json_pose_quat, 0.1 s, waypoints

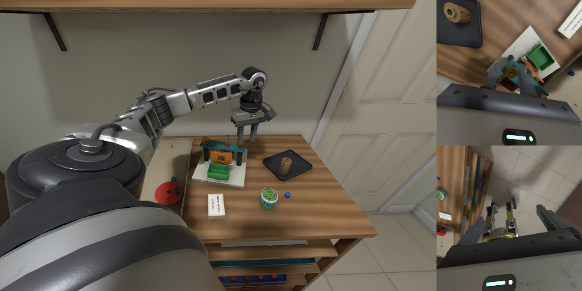R 361 -181 365, 0 0 -100, 0 -100 0, 110. L 468 405 154, 1 0 -100, -96 29 -1, 38. Base. Head 53 37. Camera 92 70 498, 48 64 -60, 80 -60 0
{"right": {"position": [0.361, -0.181, 0.365], "rotation": [0.000, 1.000, 0.000, 0.000], "gripper": 0.110}, "left": {"position": [0.468, 0.405, 0.154], "rotation": [0.003, -0.595, 0.804, -0.001], "gripper": 0.038}, "base": [0.000, 0.000, 0.000], "head": [0.930, 0.647]}

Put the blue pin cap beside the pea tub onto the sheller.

{"left": {"position": [0.488, 0.315, 0.134], "rotation": [0.002, -0.631, 0.776, -0.001], "gripper": 0.027}, "base": [0.000, 0.000, 0.001], "head": [0.912, 0.645]}
